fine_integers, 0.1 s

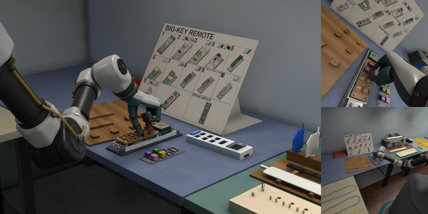R 533 -447 47, 4 -3 -100, 68 -73 5, 3, tips 15 33 124, 16 58 126, 6 44 73, -9 41 65, -21 39 59. Base. Camera -866 -582 582, 95 6 -32, 6 -100 -1
53349,-44656,4672,28830,11265,376,278,1480,3313,12441,1567,5814,12617,603,4367,7349,-946,4072,6545,-2110,3925,5905,0,0,0

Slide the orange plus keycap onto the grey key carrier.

53319,-44666,4607,28828,11264,360,0,1497,3468,12387,1585,5570,12538,603,4357,7289,-950,4082,6511,-2127,3931,5892,1,-6,-3
